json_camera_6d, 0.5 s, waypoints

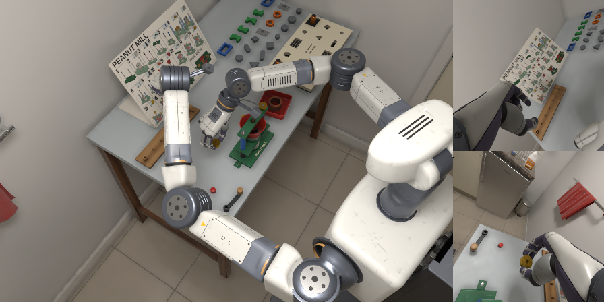R -33 -30 1315, 2 52 85, -77 55 -32, 23, tips 15 29 124, 24 66 125, 7 67 125, -10 43 56, -22 42 51. L -160 -162 1241, 2 53 85, 44 76 -48, 15, tips 15 -25 125, 15 -68 125, 6 -43 74, -10 -40 66, -21 -40 59. Base. Camera 1268, -2 -53 -85
{"right": {"position": [-0.033, -0.030, 1.315], "rotation": [0.641, 0.647, -0.412, -0.767, 0.554, -0.323], "gripper": 0.023, "thumb": [0.015, 0.029, 0.124], "index": [0.024, 0.066, 0.125], "middle": [0.007, 0.067, 0.125], "ring": [-0.010, 0.043, 0.056], "little": [-0.022, 0.042, 0.051]}, "left": {"position": [-0.160, -0.162, 1.241], "rotation": [0.897, -0.383, 0.222, 0.443, 0.759, -0.478], "gripper": 0.015, "thumb": [0.015, -0.025, 0.125], "index": [0.015, -0.068, 0.125], "middle": [0.006, -0.043, 0.074], "ring": [-0.010, -0.040, 0.066], "little": [-0.021, -0.040, 0.059]}, "base": [0.000, 0.000, 0.000]}

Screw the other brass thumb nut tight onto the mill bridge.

{"right": {"position": [0.019, -0.066, 1.296], "rotation": [0.880, 0.393, -0.267, -0.475, 0.754, -0.455], "gripper": 0.008, "thumb": [0.016, 0.044, 0.120], "index": [0.023, 0.058, 0.123], "middle": [0.006, 0.059, 0.122], "ring": [-0.010, 0.043, 0.056], "little": [-0.022, 0.042, 0.050]}, "left": {"position": [-0.160, -0.162, 1.241], "rotation": [0.897, -0.383, 0.222, 0.442, 0.758, -0.479], "gripper": 0.016, "thumb": [0.015, -0.026, 0.125], "index": [0.015, -0.069, 0.125], "middle": [0.006, -0.044, 0.074], "ring": [-0.010, -0.040, 0.066], "little": [-0.021, -0.040, 0.059]}, "base": [0.000, 0.000, 0.000]}
